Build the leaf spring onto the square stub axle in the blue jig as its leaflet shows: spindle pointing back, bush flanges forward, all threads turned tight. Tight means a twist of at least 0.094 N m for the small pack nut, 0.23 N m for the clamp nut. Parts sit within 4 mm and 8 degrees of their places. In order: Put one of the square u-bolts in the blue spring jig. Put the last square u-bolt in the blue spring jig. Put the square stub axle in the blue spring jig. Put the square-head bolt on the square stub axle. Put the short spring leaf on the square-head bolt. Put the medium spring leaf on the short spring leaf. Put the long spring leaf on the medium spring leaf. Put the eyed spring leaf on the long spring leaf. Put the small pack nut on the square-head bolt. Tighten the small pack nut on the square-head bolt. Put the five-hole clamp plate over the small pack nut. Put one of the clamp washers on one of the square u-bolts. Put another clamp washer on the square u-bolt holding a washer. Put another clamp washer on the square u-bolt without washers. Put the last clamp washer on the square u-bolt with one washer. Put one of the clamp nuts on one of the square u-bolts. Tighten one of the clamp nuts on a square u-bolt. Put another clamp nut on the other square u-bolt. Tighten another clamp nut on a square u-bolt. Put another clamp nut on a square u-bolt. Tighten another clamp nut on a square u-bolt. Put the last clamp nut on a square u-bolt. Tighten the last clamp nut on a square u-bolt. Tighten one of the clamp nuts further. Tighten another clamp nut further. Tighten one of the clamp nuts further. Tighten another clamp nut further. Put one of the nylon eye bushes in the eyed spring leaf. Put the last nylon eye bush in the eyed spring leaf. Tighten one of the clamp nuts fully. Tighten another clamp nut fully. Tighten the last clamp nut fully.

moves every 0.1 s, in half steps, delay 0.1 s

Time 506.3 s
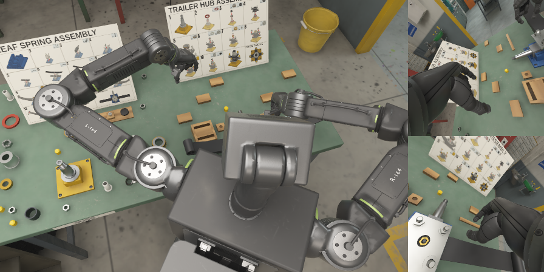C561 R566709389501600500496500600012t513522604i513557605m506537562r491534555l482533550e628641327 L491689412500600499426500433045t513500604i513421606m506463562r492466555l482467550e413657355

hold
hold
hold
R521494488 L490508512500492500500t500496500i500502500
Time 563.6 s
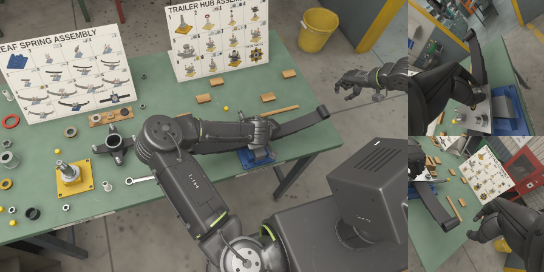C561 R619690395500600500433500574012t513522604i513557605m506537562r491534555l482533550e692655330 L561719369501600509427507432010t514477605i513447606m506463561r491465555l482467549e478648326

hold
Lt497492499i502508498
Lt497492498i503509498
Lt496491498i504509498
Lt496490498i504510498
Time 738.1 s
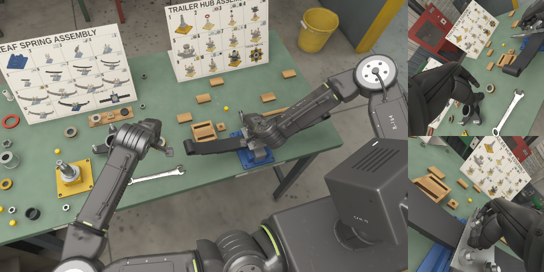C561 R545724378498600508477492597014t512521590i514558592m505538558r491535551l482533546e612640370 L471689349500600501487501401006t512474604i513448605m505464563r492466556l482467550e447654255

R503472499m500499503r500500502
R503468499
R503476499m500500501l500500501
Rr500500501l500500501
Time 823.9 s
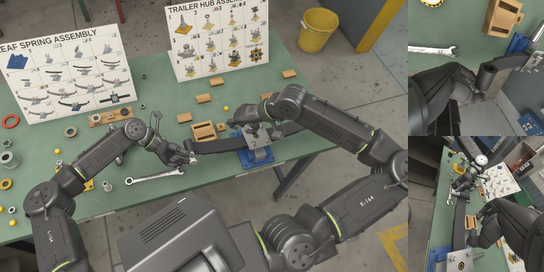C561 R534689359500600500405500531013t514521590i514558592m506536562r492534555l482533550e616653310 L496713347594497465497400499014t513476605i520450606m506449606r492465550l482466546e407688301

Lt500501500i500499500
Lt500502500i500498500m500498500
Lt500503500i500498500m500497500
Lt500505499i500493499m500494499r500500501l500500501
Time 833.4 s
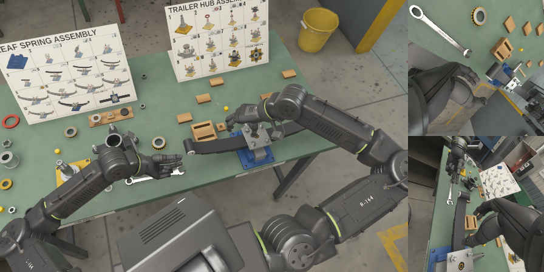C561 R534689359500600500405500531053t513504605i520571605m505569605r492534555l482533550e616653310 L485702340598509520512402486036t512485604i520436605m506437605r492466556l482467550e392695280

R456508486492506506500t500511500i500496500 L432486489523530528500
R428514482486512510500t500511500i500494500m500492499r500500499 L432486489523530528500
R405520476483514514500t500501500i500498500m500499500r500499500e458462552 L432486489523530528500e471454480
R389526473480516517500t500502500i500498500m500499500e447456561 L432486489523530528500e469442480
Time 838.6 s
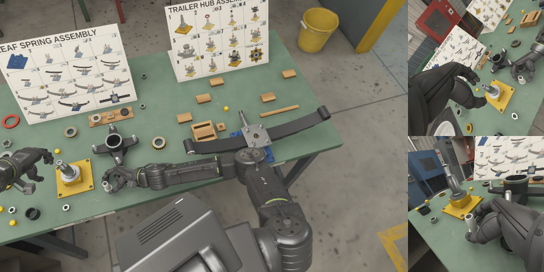C561 R425742333431557456447500585030t513518605i520560605m505561605r492534556l482533550e542705336 L397689326500600500487500401036t512485604i520436605m506437605r492466556l482467550e372660232

Rt500504500i500495500m500495500
Rt500504500i500495500m500495500
Rt500505500i500495500m500495500
Ri500495500m500495500
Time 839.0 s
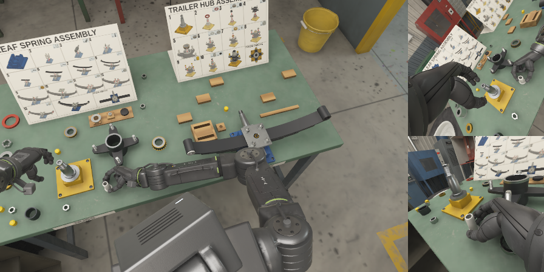C561 R425742333431557456447500585021t513522605i520555605m505555605r492534556l482533550e542705336 L397689326500600500487500401036t512485604i520436605m506437605r492466556l482467550e372660232

Rt500505500i500495500m500495500
Rt499500500i500499500m500495500
Rt500503499i500498499m500499499
Rt500507498i499497499m500499499r500500498l500500499
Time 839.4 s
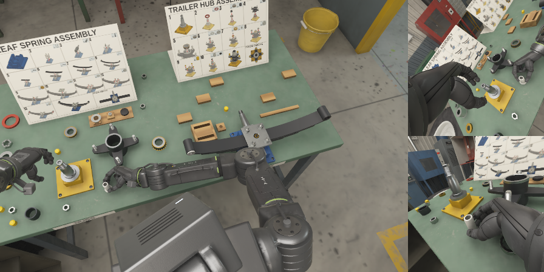C561 R425742333431557456447500585015t513523605i520552606m505550606r492534556l482533550e542705336 L397689326500600500487500401036t512485604i520436605m506437605r492466556l482467550e372660232

Rl501500498
Rt500507498m500498499r500500497
Ri500496499m500497499l501500498
R503490499r500500498l500500498
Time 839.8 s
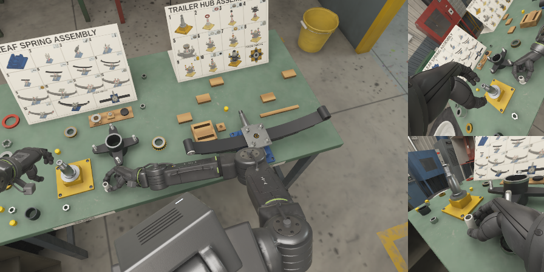C561 R425742333431557456447500585014t513525604i520552606m505551605r492534553l482533548e542705336 L397689326500600500487500401036t512485604i520436605m506437605r492466556l482467550e372660232

R503482499t501506499r500500498
R503476499
R503478499e496480513
R502482501e496482511
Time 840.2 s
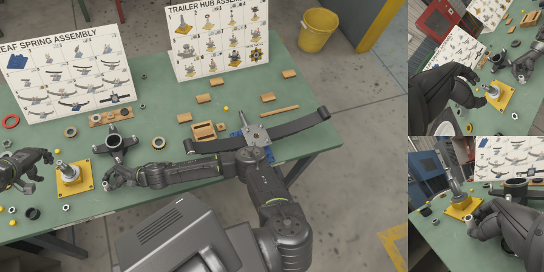C561 R425740333431557456447500585013t513525605i520551606m506551605r492534551l482533546e543704337 L397689326500600500487500401036t512485604i520436605m506437605r492466556l482467550e372660232

Rr500501499l500501499
R503494499
hold
hold
hold
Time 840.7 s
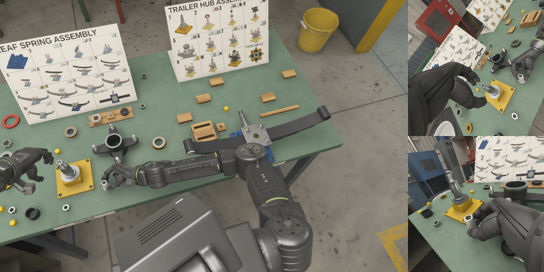C561 R425738333431557456447500585013t513525605i520551606m506551605r492534551l482534546e543702338 L397689326500600500487500401036t512485604i520436605m506437605r492466556l482467550e372660232

R505478491
R507456483
R510432474494500498500
R512422470489500494500
R513424473478502489500
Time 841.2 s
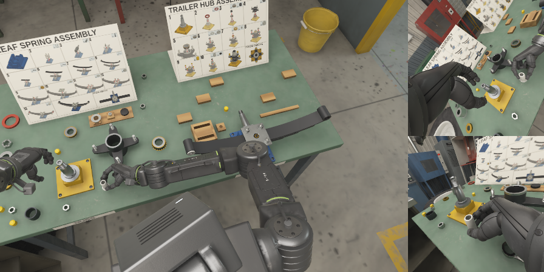C561 R426732331431557456447501585013t513525605i520551606m506551605r492535551l482534545e544700340 L397689326500600500487500401036t512485604i520436605m506437605r492466556l482467550e372660232

R515436478469504486500e499436531
R520444483462504482500
R527450488458504480500
R533452489458504480500t502506499i499496499
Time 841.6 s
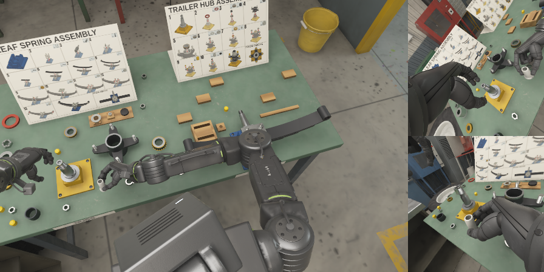C561 R429720327434554448449519584013t513525605i520551606m506551605r492535551l482534545e544690345 L397689326500600500487500401036t512485604i520436605m506437605r492466556l482467550e372660232

R536456492457504482500
R541460496458504480500
R547464498456504480500
R550468501456504480500
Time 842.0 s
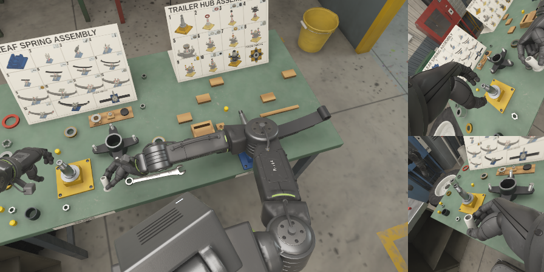C561 R434712325438547437456545577013t514525605i520551606m505551605r492535551l482534545e547681348 L397689326500600500486500401036t512485604i520436605m506437605r492466556l482467550e372660232

R552472502457504482500
R553476504457502482500e535482503
R555478507458504480500
R555478507458504480500
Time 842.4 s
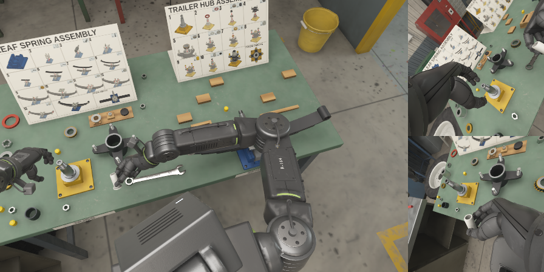C561 R443707325441536428464568564013t514525605i520551606m505551605r492535551l482534545e553676349 L397689326500600500487500401036t512485604i520436605m506437605r492466556l482467550e372660232

R555480505458504480500
R555480505455504482500
R555480505455504482500
R555480507457504482500
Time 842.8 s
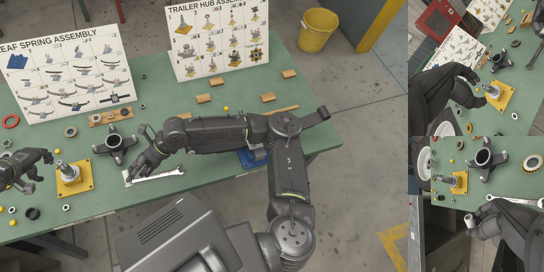C561 R453703326442523422475586544013t514525605i520551606m505551605r492535551l482534545e560675348 L397689326500600500487500401036t512485604i520436605m506437605r492466556l482467550e372660232

R557480505458504480500
R557480505458504480500
R555480505456504480500
R553480504457504482500
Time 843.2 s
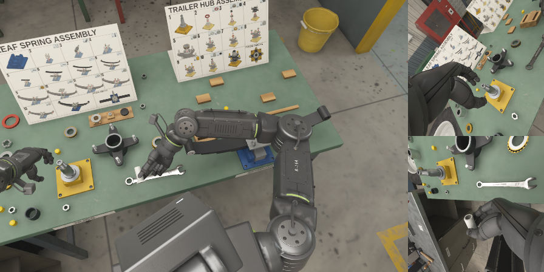C561 R462699327441509420487597521013t514525605i520551606m505551605r492535551l482534545e567676347 L397689326500600500487500401036t512485604i520436605m506437605r492466556l482467550e372660232

R551482506461502484500
R537488503472502489500t500507498
hold
hold
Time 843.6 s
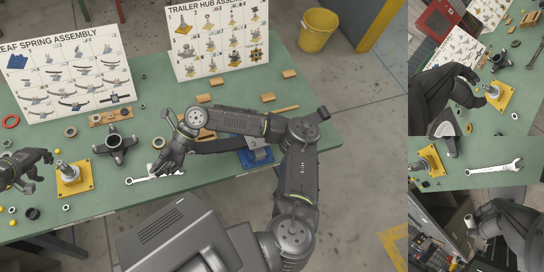C561 R470695327440497420497600498013t514525605i520551606m505551605r492535551l482534545e572677345 L397689326500600500487500401036t512485604i520436605m506437605r492466556l482467550e372660232

hold
hold
R503498499
hold
B500496500
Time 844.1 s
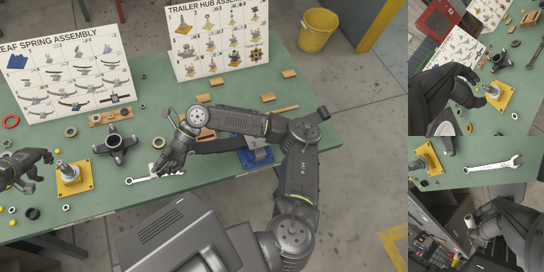C561 R471695328440495420497600496013t513525605i520551606m505551605r492535551l482534545e572677345 L397689326500600500487500401036t512485604i520436605m506437605r492466556l482467550e372660232

B500490500
B500483500
B500475500
B500468500
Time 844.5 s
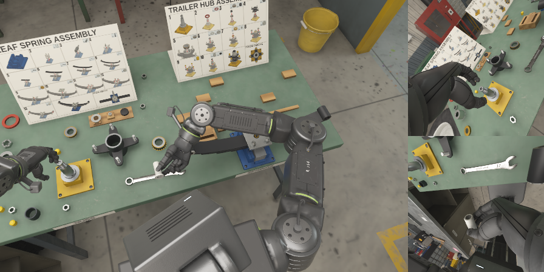C561 R474695329440495420497600496013t513525605i520551606m505551605r492535551l482534545e576677346 L400689327500600500487500401036t512485604i520436605m506437605r492466556l482467550e376660234

B500462500
B499456500
B499450499
B500445499
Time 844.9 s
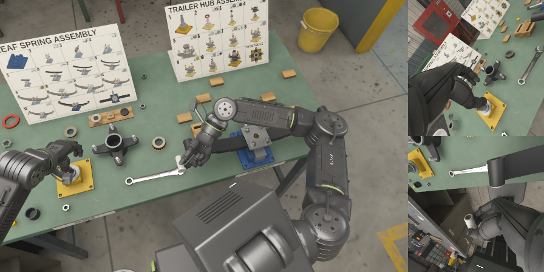C561 R490695334440495420497600496013t513525605i520551606m505551605r492535551l482534545e592677351 L416689332500600500486500401036t512485604i520436605m506437605r492466556l482467550e391660238

B500441500
B499437500
B499433499
B500431499
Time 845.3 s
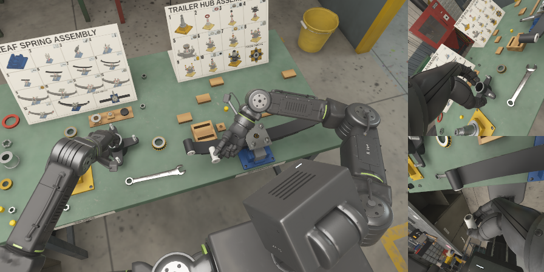C561 R518695342439495421497600496013t513525605i520551606m505551605r492535551l482534545e616677358 L444689340500600500486500401036t512485604i520436605m506437605r492466556l482467550e416660246

B500429500
L503500499 B499428500
B499428499
L503498497 B499428499
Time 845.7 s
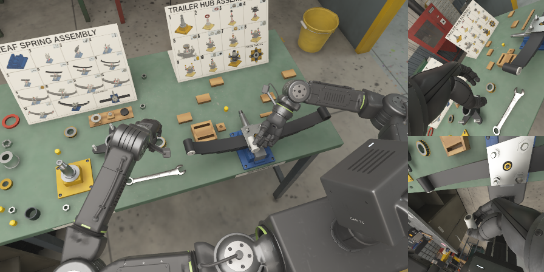C561 R544695350439495421497600496013t513525605i520551606m505551605r492535551l482534545e646677367 L470689348500600500486500401036t512485604i520436605m506437605r492466556l482467550e445660255

B500429500
B500431500
B500434499
B499437499
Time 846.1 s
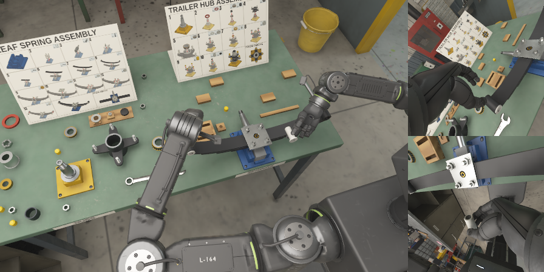C561 R577695360439495421497600496013t513525605i520551606m505551605r492535551l482534545e675677376 L503689359500600500486500401036t512485604i520436605m506437605r492466556l482467550e475660264

B499442500
B499446500
B500451500
B500457500
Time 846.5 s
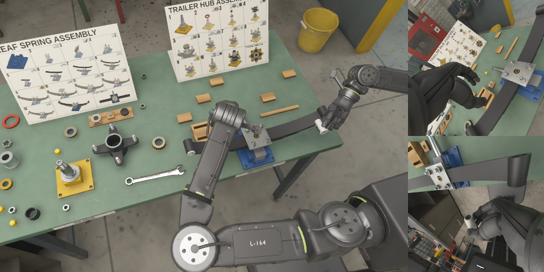C561 R599695367439495421497600496013t513525605i520551606m505551605r492535551l482534545e700677383 L525689365500600500486500401036t512485604i520436605m506437605r492466556l482467550e499660272

B500464499
B500470499
B500476500
B500483500
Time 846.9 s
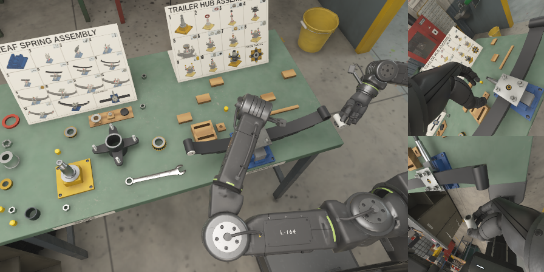C561 R616695372439495421497600496013t513525605i520551606m505551605r492535551l482534545e716677388 L542689371500600500486500401036t512485604i520436605m506437605r492466556l482467550e515660277

B500491500
hold
hold
hold
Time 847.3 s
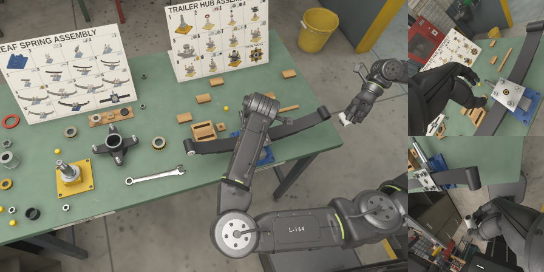C561 R619695373439495421497600496013t513525605i520551606m505551605r492535551l482534545e720677390 L545689371500600500486500401036t512485604i520436605m506437605r492466556l482467550e520660278

Rm500499500
hold
hold
hold
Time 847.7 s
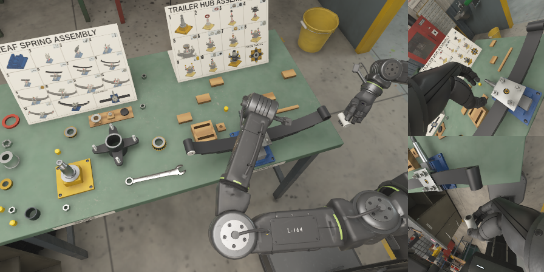C561 R619695373439495421497600496013t513525605i520551606m506551606r492535551l482534545e720677389 L545689371500600500486500401036t512485604i520436605m506437605r492466556l482467550e519660278

hold
R499520502 L516496495500516500500
R500544506 L535494490500532500500
R498568512 L546492487500542500500
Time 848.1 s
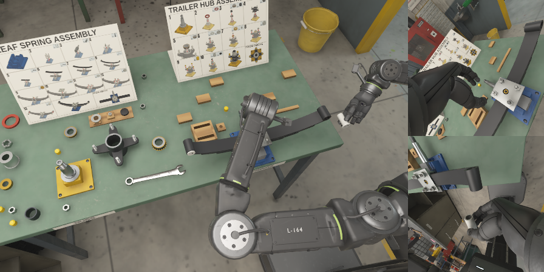C561 R619697373439495421497600496013t513525605i520551606m506551606r492535551l482534545e720678389 L546689371500600500481500402036t512485604i520436605m506437605r492466556l482467550e519660278

R495580515 L548494486500546500500
R495572517503500499500 L548494486500548500500
R495554515 L548496486500546500500
R498530512 L544500487500540500500
